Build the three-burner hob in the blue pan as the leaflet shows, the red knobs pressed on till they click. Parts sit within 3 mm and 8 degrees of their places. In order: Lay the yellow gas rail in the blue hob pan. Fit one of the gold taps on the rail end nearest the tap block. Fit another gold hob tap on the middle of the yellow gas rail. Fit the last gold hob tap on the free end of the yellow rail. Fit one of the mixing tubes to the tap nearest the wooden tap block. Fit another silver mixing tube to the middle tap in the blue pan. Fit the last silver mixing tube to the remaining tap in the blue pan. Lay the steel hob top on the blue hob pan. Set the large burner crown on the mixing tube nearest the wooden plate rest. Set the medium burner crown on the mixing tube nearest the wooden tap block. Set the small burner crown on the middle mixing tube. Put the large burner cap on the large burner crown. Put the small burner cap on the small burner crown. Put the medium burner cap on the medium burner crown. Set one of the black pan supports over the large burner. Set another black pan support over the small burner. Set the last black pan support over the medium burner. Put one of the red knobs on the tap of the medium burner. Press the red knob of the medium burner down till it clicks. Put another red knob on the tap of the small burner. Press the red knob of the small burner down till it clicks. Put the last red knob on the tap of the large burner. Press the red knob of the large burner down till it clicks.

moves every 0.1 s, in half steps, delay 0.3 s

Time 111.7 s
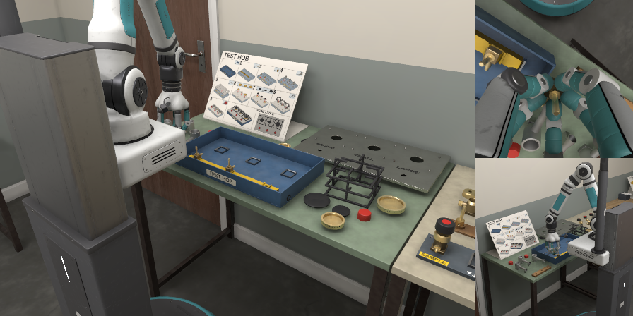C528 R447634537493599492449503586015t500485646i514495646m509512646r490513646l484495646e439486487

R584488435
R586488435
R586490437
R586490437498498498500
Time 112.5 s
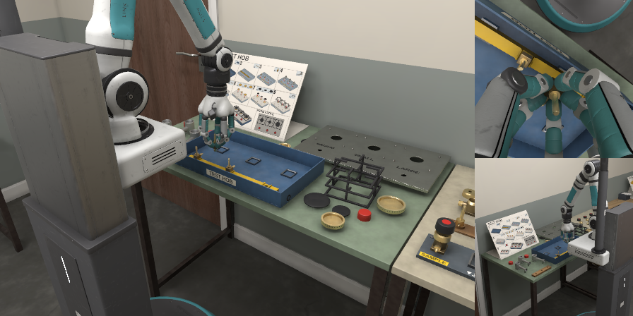C528 R487629508493599492447503585015t500485646i514495646m509512646r490513646l484495646e447484473

R586488437
R584490437
R576498444498498500500
R564508454
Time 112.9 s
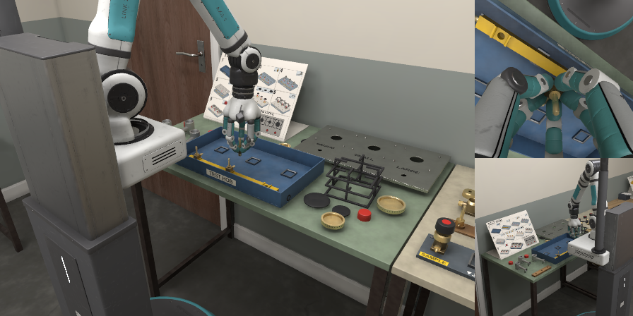C528 R506626495493599492447503585015t500485646i514495646m509512646r491513646l484495646e452484470

R539526473l520504489
R514538488
R504528498
R500508500500500498500
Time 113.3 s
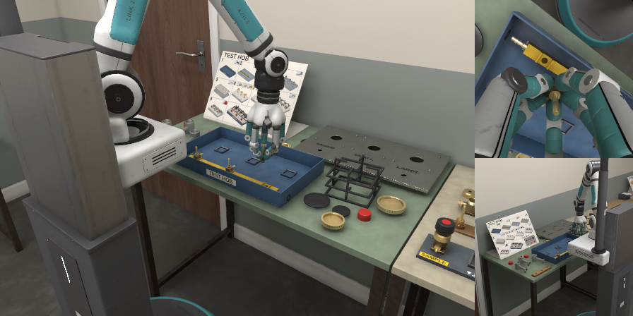C528 R521627484493599492447503585015t500485646i514495646m509512646r491513646l484495646e461487469

Rt500513492i482506488m490483488r514487489l517502490
Rt500511494i485505491m492486491r512490492l513501493
hold
Ri484505490m492486490
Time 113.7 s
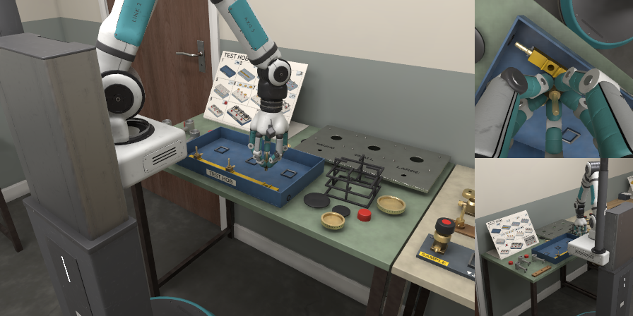C528 R522632483493599492447503585015t500485646i514495646m509512646r491513646l484495646e467489470

hold
R498500500
hold
hold
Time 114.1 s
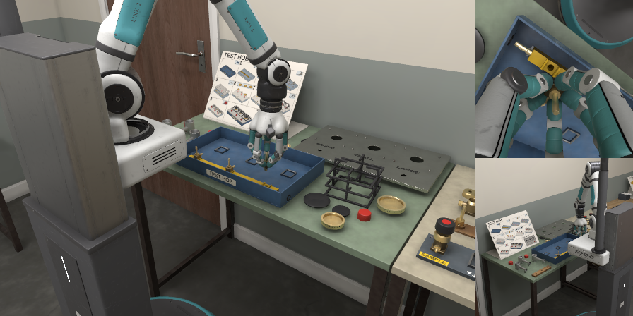C528 R522632483493599492447504585015t500485646i515495646m509512646r491514646l484495646e466489470

hold
R500518500500498500500
R502538502500496500500
R504546504500496500500
R502542504t500512493i483507489m491485490r511488491l515501492
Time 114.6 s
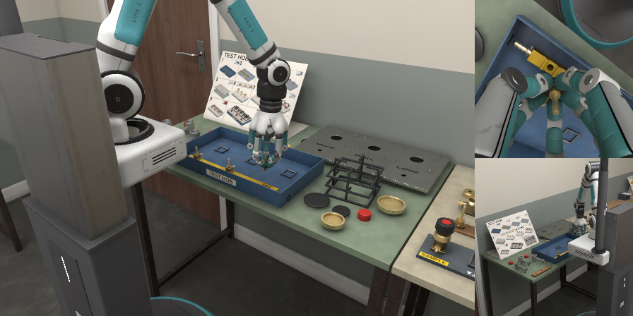C528 R522632483493599492447504585015t500485646i515495646m509512646r491514646l484495646e466489470

R500532502500498500500t500514492i481507487m489484488r512486489l517502490
R500522500t500512493i483507489m491485490r511488491l515501492
R500518498t500511494i484506490m491486491r511489492l514500493
R498518498
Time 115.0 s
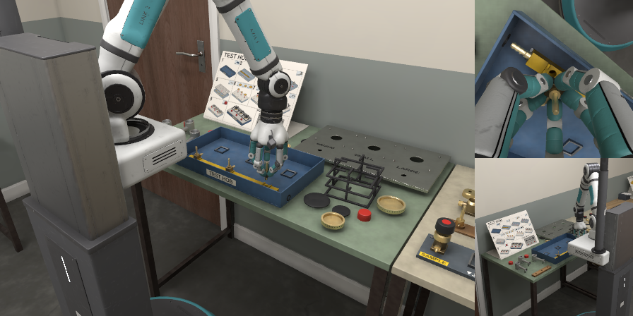C528 R522641484493599491445504583015t500485646i515495646m509512646r491514646l484495646e474493473

R498516498m491486490
R498516498
hold
hold
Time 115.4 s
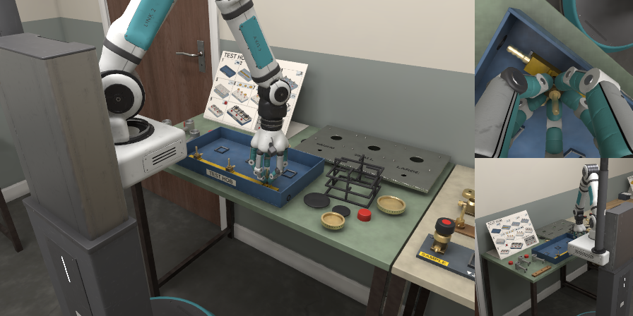C528 R522646484493599491444504583015t500485646i515495646m509512646r491514646l484495646e478496474

Rt501512493i483507489m491485490r511489491l515501492
Ri484506489m491486490r511490492l513501492
R498500498t500509495i487505492m493489493r508492494l510501494
Rt500503499i496502498m498496498r503497499l504500499
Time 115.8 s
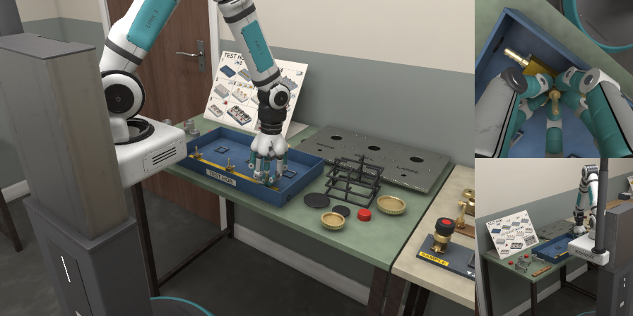C528 R522648484493599491444504583015t500485646i515495646m509512646r491513646l484495646e480497475

Rt500499500i500500501m500501500r500501500l500500501
Ri501500500l499500500
Rt500499499m500500499r499501499
Ri500500499m500500499r499501500l499499500
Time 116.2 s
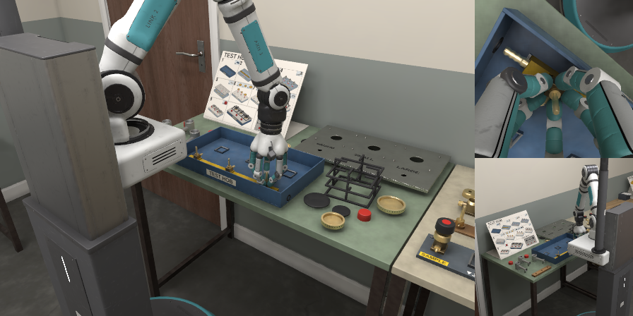C528 R522648484493599491444504583017t500484647i516495647m510513647r491514647l484495646e480497475

Rt500497500i502499500m502502500r498502500l497499500
Rt500494500i506498500m504506500r496505500l493498500
Ri507498500r497504500l494498500
Ri508497500m502503500r498502500l497499500
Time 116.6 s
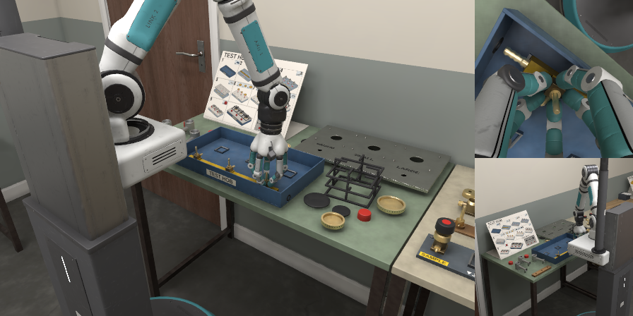C528 R522648484493599491444504583020t500482646i517495647m510514646r489515646l482494646e480497474

Ri508497501
R498498498i508497502
Ri508498502
R500498498i507498502
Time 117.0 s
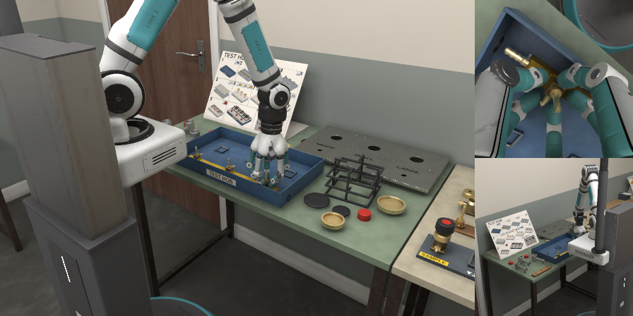C528 R522648484493599491444504583031t500477646i519494645m514519646r486519646l477493646e480497475

R500496498i506498503
hold
hold
Ri504499502
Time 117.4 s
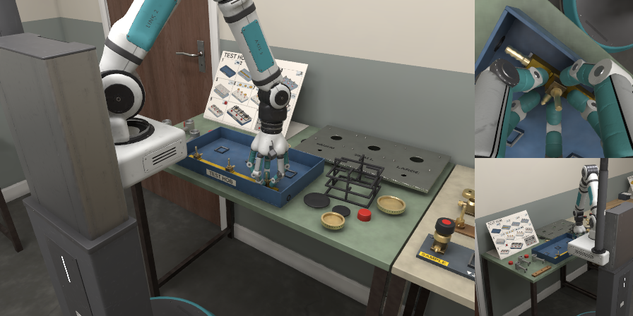C528 R523648485493599491444504583031t500477646i523493645m514519646r486519646l477493646e480497475

Ri503499502
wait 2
R500474500
R500448504i502499501
R498438510502498498500i498500500
R489444520t500497500i499500499m501502500r499502500l498499500
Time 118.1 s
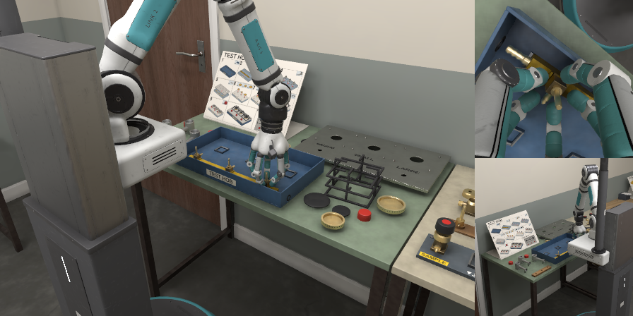C528 R522647485493599491444504583031t500477646i524492647m514519646r486519646l477493646e479496474

R475460537500494500500t500494500i502499498m503505500r496505500l495498500
R458476555502492500500t500492500i505499499m505506500r495506500l493498500
R444490568502490500500m504505500
R435498576502488500500
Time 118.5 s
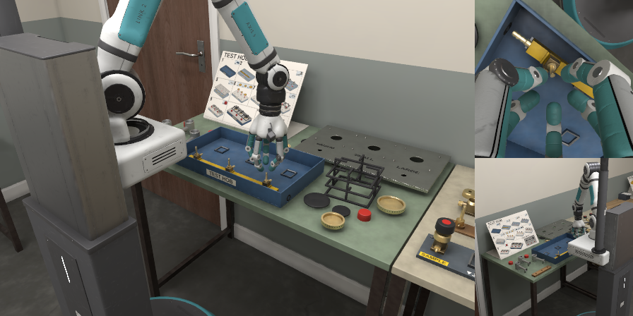C528 R521635488494599492443504582033t500475646i525492647m514520646r486520646l476492646e470491472

R433502578502488500500
R435500578504488500500
R435500578504488500500
R435502578504490500500
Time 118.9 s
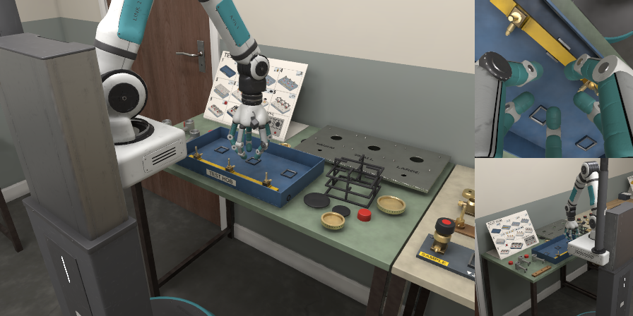C528 R511633501495600492437503578046t500468646i529491647m518525646r482525646l470491646e462488476

R435502578504490500500
R435502578504488500500
R435502580504488500500
R435502580504488500500
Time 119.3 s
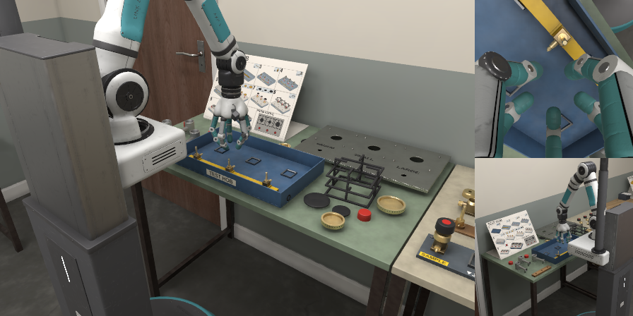C528 R495634521497600493430503572047t500468646i530491647m519525646r481525646l470490646e456488482

R435502578504488500500
R435500578504488502500
R435500578502488502500
R435502578502488500500
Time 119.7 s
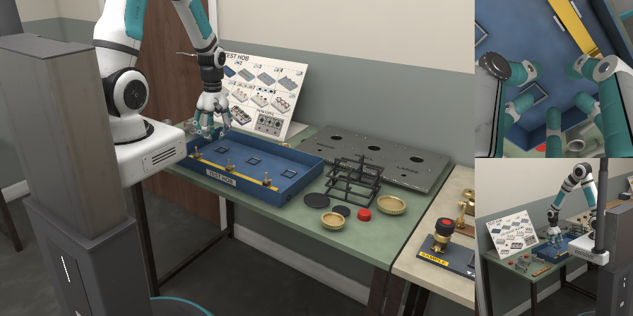C528 R480634538498600494424502565047t500468646i530491647m519525646r481525646l470490646e452489489

R435502578504490500500
R437500578504490500500
R437500578504488500500
R435500578504488500500
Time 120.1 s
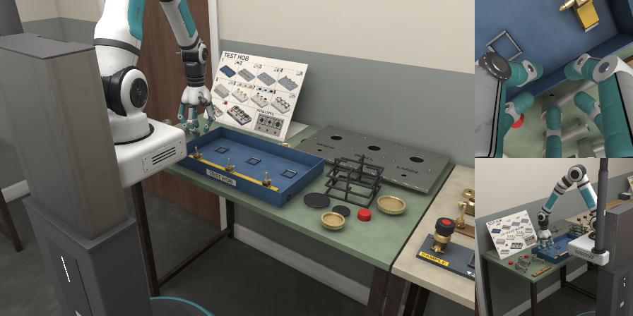C528 R466635556499600495418502558047t500468646i530491647m519525646r481525646l470490646e447492498

R435500576504488500500
R435500576504488500500
R435500576504488500500
R435500576502488500500
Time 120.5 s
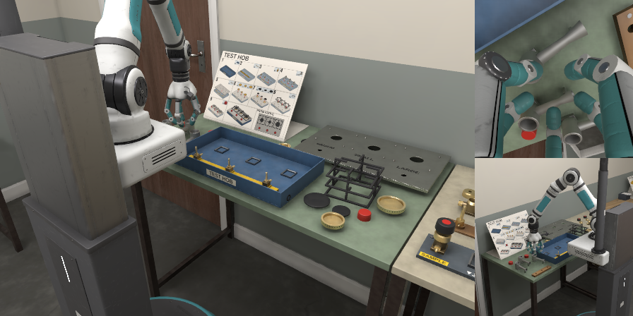C528 R451635573500600497414501551047t500468646i530491647m519525646r481525646l470490646e441496507

R437500576502488500500
R442504570504490502500
R460514547504494502500
R479524523502496500500
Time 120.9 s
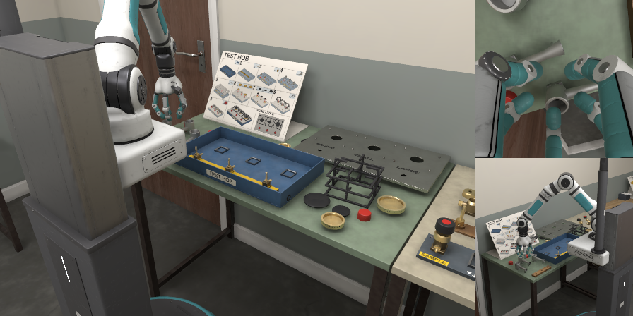C528 R437636591501600498410501543047t500468646i530491647m519525646r481525646l470490646e435502516

R494516508
hold
R500498496
hold
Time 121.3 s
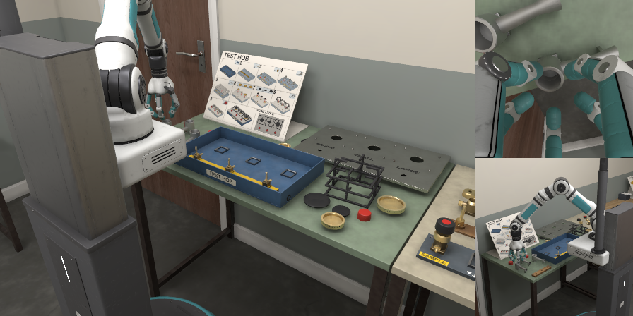C528 R429640600500600499408501538047t500468646i530491647m519525646r481525646l470490646e431509523

hold
hold
hold
R502496496
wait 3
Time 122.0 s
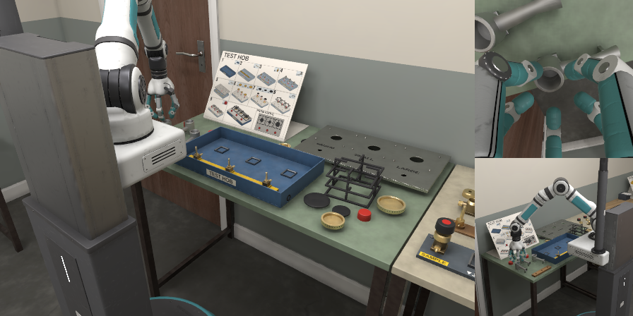C528 R429640600500600499408500538047t500468646i530491647m519525646r481525646l470490646e431509524

R502512500500502500500
R506526502
R506532502502502500500
R504528502502502500500
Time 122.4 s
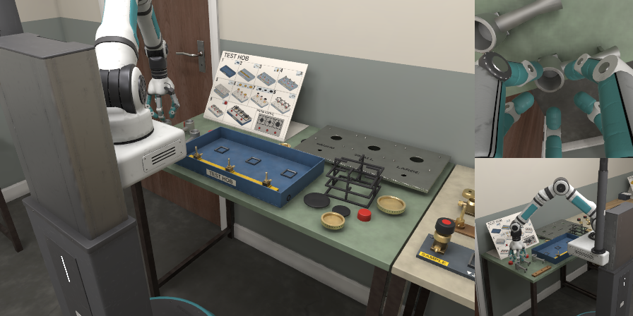C528 R430640600500600500408500539047t500468646i530491647m519525646r481525646l470490646e431509524

R500526498
R500522498
R500514496
hold
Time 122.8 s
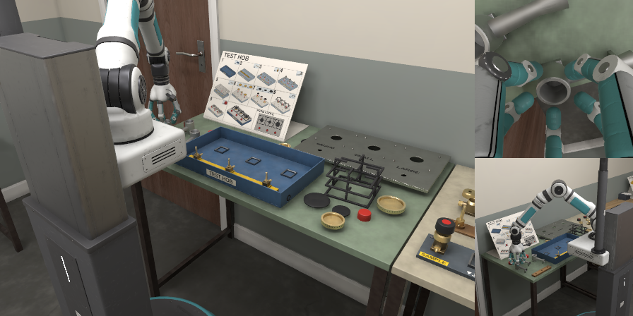C528 R431647601500600500408500540047t500468646i530491647m519525646r481525646l470490646e432513527

hold
Rt500501500i498500500m499499500r501499500l501500500
Rt500504500i495501500m497497500r503496500l504501500
hold
Rt500504500i495502500m497496500r503496500l504501500
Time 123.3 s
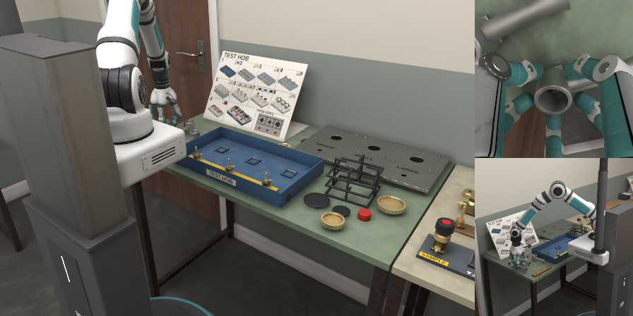C528 R431650601500600500408500540047t500468646i530491647m519525646r481525646l470490646e432515528

Rt500504500i495502500m497496500r503496500l505501500
Rt500504500i495502500m497496500r503496500l504501500
Rt500504500i499500499m497496500r501500500l500501500
Rt500502499i495502497m498497498r503497498l504502498
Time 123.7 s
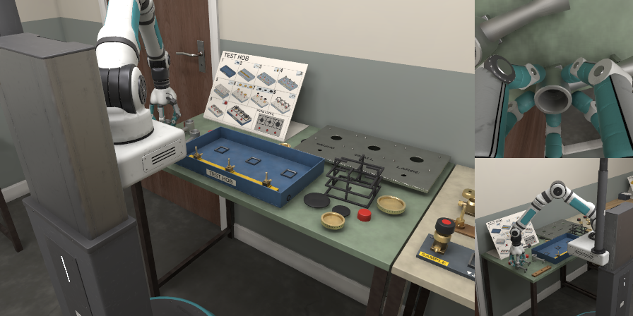C528 R431650601500600500408500540038t500473646i524492647m516522646r484521647l474491647e432515528

Rt500507496i487504493m494491494r508489494l513504494
Rt500512494i481507490m489485490r512483490l520506490
Rt500509496i484505493m492488493r510487492l516505493
Rt500509496
Ri484506492m492488493r509487492l515505492
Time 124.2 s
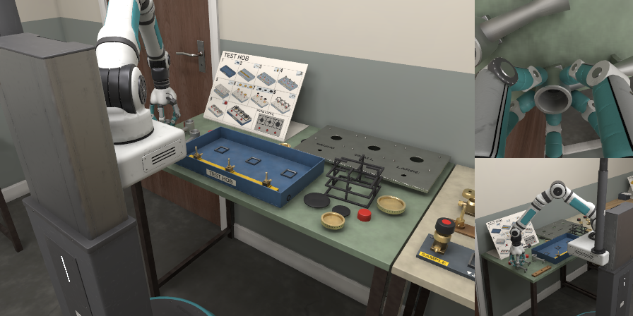C528 R431650601500600500408500540032t500476646i522492646m514519646r486519647l476492646e432515528

Rm491488493l516505492
Rt500510496r509486492
R500492498t500510495i483507491m491487492r510486491
R500472498t500511495m490487492r510485491l517506491
R502450496i482507490m490486492
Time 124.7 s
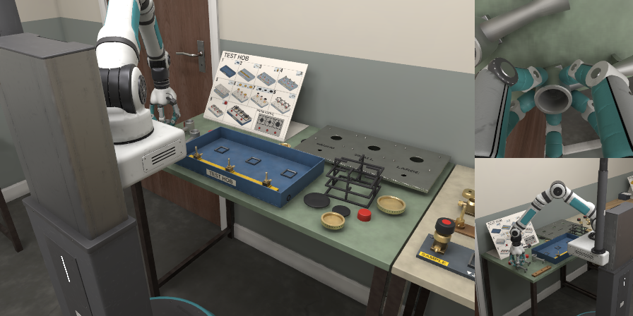C528 R431650601500600500408500540032t500476646i522492647m514519646r486519646l476492646e432515528

R514442486l518506491
R531446473t500512494i480507489m489485491r511484490l519506490
R552458454t500513493i479508488m489483489r512482489l521507489
R568472440
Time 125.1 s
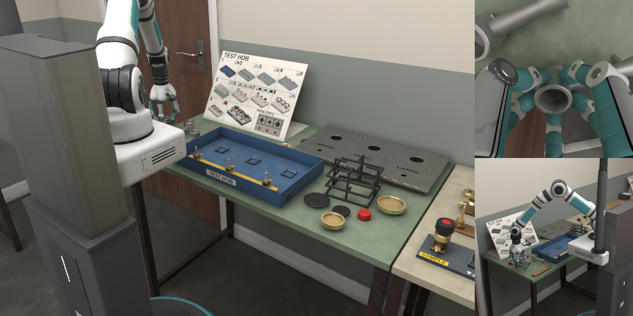C528 R431645601500600500408500540032t500476646i522492647m513519646r486519646l476492646e432512526

R576478432500498500500
R576480430
R576478432
R576478432498498500500
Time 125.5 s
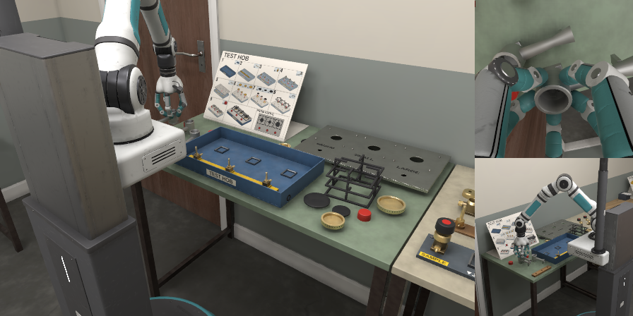C528 R441636592500600500408500540031t500476646i522493646m513519646r486519646l476492646e436503517

R576478432
R578480433
R578480431
R576480432500498498500
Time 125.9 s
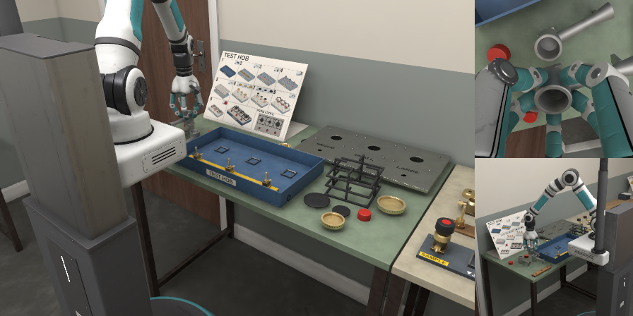C528 R456632580500600500408500539031t500476646i522493646m513519646r486519646l476492646e443496507

R574480434
R570486438498498500500
R552506454
R531528473
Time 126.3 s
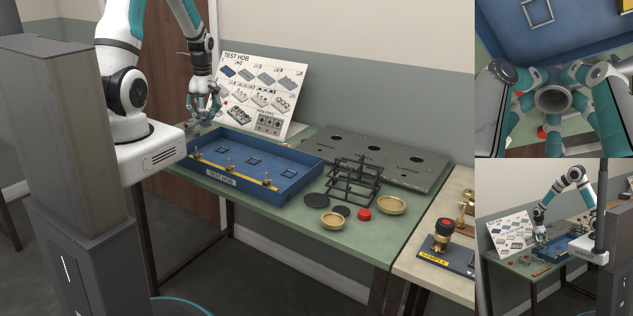C528 R475628563500600500407500538031t500476646i522493646m513519646r486519646l477492646e448492497

R512544486
R502546494
R500528496
hold
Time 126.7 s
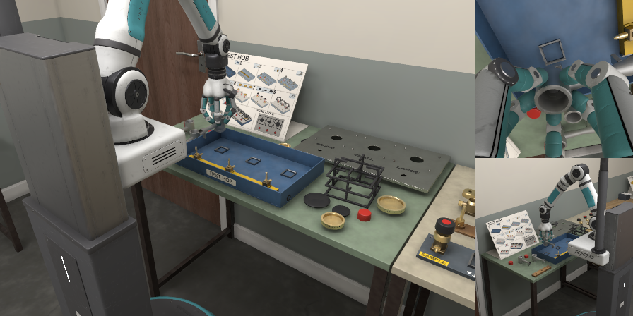C528 R487629554500600500407500537031t500476646i522493646m513519646r486519646l477492646e453491494

hold
hold
R500516498
R500534500500498500500
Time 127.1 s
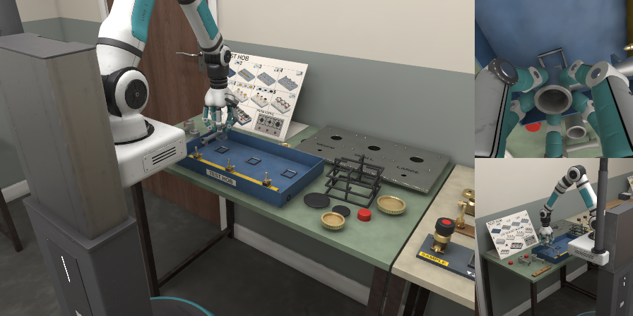C528 R487636553500600499407500537031t500476646i522493646m513519646r486519646l477492646e455494498

R500536500
R500526498
R500518496
R498516496
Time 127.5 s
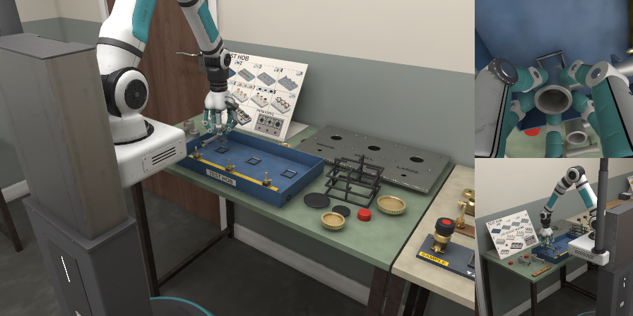C528 R487640553500600499407500536031t500476646i522493646m513519646r486519646l477492646e457496501

R500514498
R500514500
R500508498
hold
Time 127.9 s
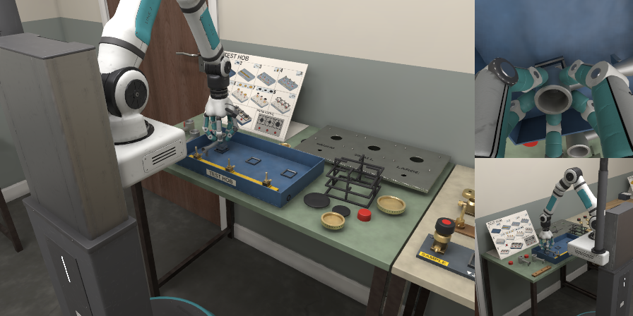C528 R487645553500600499407500536031t500476646i522493646m513519646r486519646l477492646e458498504

hold
Rt500510495i484507492m491487492r509486492l516505492
Rt500503499i494502498m497495498r503495498l506502498
Rt500499500i501500500m501500500r500501500l499500500
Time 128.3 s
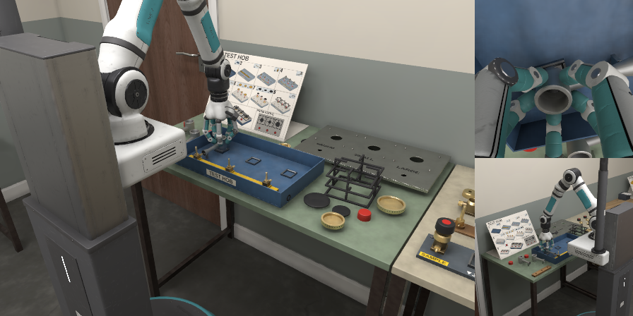C528 R487647553500600499407500536031t500476646i522493646m513519646r486519646l477492646e459499505

hold
R500500498m500500499r500500499
Rt500499499i500500499m500501499r499500499l500500499
Rt500497500i502499500m501502500r498502500l498499500
Rt500494500i507498500m504505500r496505500l495498500
Rt500495501i507498500
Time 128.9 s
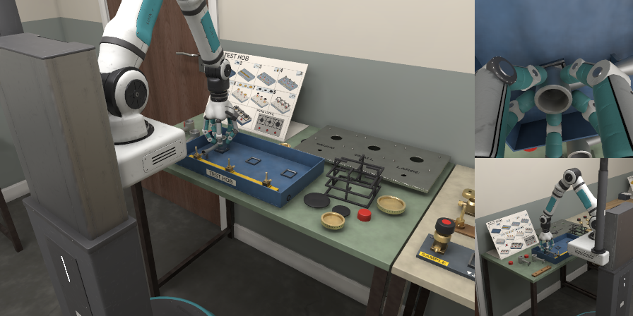C528 R487647553500600499407500536035t500474646i524492647m515520646r485521646l475492647e459499505

Rt500498501i504499500r498503500l497499500
Rl499500500
hold
hold
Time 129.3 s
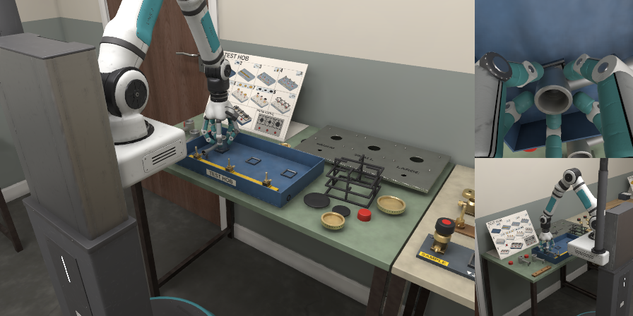C528 R487648553500600499407500536046t500469646i530490647m518525646r482525646l470490647e459499505

R500472498t500499500
R496450502502498500500
R475450515502494500500
R455464533500490500500
R436478552498486500500
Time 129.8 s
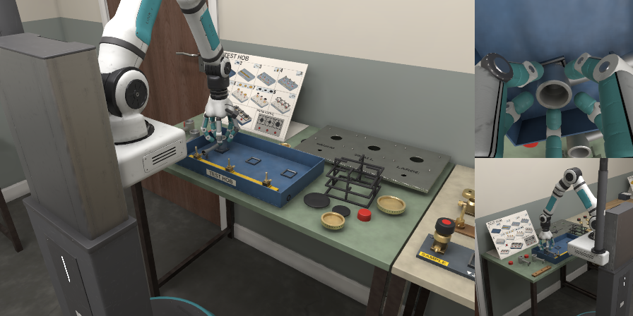C528 R487646554500600499407500536047t500469647i530490647m519526646r481525646l470490647e458498504

R424488562500484500500
R420492563500482500500
R424494558500484502500
R447508540502488502500
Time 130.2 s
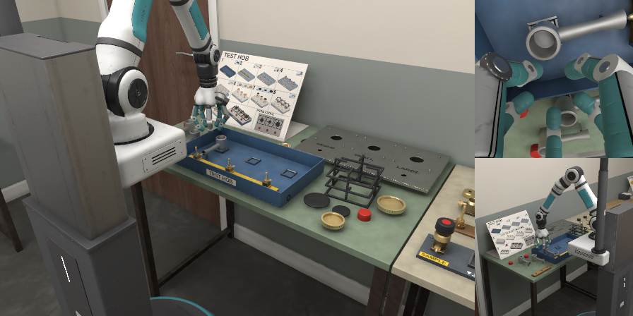C528 R476637563501600499404501528048t500468647i530490647m519526646r481525646l470490647e452495502

R473520519
R492516506
hold
hold
